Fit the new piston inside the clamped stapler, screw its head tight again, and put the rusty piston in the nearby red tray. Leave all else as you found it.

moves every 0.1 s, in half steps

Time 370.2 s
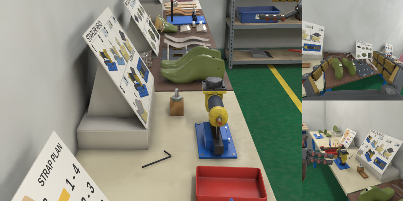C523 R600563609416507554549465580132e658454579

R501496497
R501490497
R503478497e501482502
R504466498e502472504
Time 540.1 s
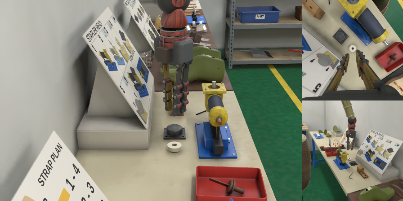C523 R514607492501600500569500428025e571451508

R506574504499506503500
R506564504
R505552502
R502530504
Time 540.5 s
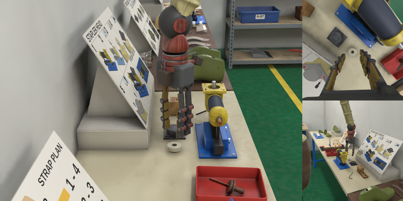C523 R514621492500600500567500426056e567461507

hold
R501496502
hold
hold
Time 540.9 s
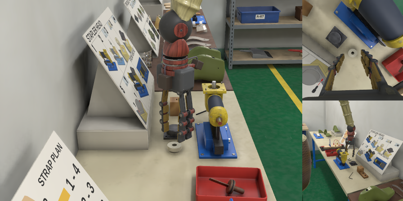C523 R514622492500600500567500426060e566463507

hold
hold
hold
R501510502500500500496
R501522502
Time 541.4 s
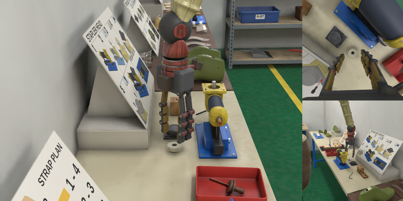C523 R514624492500600500567500426060e566463507

R503530501
R500526500498500501500
R503526501
R503522501
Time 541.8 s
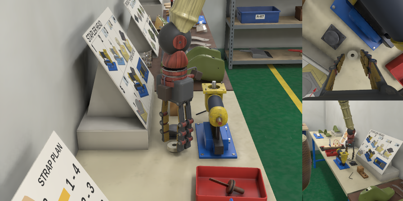C523 R514630492500600500567500426056e564469507

R503512501
hold
hold
R503496503500500500472
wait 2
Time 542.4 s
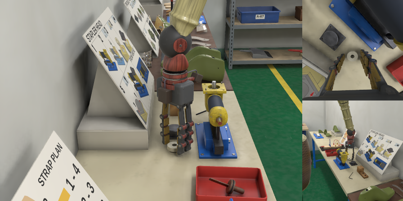C523 R514631492500600500567500426056e563470506

hold
R501496502
hold
hold
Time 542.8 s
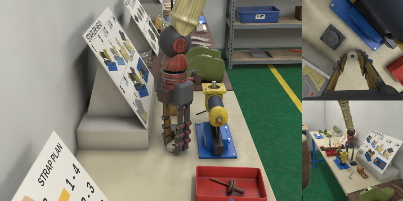C523 R514631492500600500567500426037e563470506

hold
hold
hold
hold
hold
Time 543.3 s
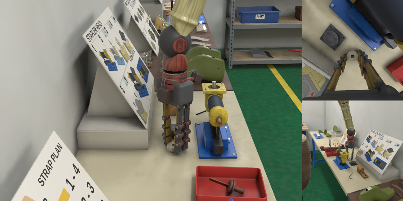C523 R514631492500600500567500426037e563470506

R503470501
R503440501
R500406500
R503392501
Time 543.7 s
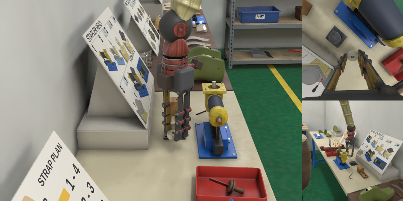C523 R514619492499600500567500426037e566462507

R501378502
R502370504
R505372506
R516386515
